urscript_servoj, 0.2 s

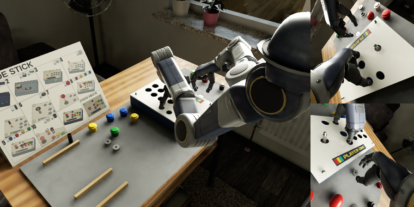R joints -52 56 109 99 -17 -76 -87, 445 -196 66, 0 0 -100, 92 40 0, 35, tips 15 21 125, 24 72 126, 6 71 125, -10 40 66, -21 39 59. L joints -11 38 -20 60 30 -83 -62, 486 -24 59, 9 25 -96, -1 97 25, 58, tips 15 3 124, 15 -96 126, 7 -44 74, -10 -41 65, -22 -39 58. Torso joints 684. Base. Camera -35 630 715, 53 -58 -62, -73 -68 2
servoj([-0.9105, 0.9798, 1.9002, 1.7284, -0.2915, -1.3266, -1.5260]) # right
rq_move(162) # right
set_thumb([0.015, 0.021, 0.125]) # right
set_index([0.024, 0.072, 0.126]) # right
set_middle([0.006, 0.071, 0.125]) # right
set_ring([-0.010, 0.040, 0.066]) # right
set_little([-0.021, 0.039, 0.059]) # right
servoj([-0.2007, 0.6713, -0.3564, 1.0555, 0.5318, -1.4425, -1.0851]) # left
rq_move(102) # left
set_thumb([0.015, 0.003, 0.124]) # left
set_index([0.015, -0.096, 0.126]) # left
set_middle([0.007, -0.044, 0.074]) # left
set_ring([-0.010, -0.041, 0.065]) # left
set_little([-0.022, -0.039, 0.058]) # left
set_torso([0.684])
set_base([0.000, 0.000, 0.0000])

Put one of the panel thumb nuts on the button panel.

servoj([-0.9095, 0.9791, 1.9001, 1.7271, -0.2908, -1.3259, -1.5264]) # right
set_middle([0.006, 0.072, 0.125]) # right
set_ring([-0.010, 0.041, 0.066]) # right
set_little([-0.021, 0.040, 0.059]) # right
servoj([-0.1771, 0.6660, -0.3146, 1.0456, 0.6211, -1.4445, -1.1422]) # left
set_middle([0.007, -0.043, 0.073]) # left
set_ring([-0.010, -0.040, 0.066]) # left
set_little([-0.021, -0.040, 0.060]) # left
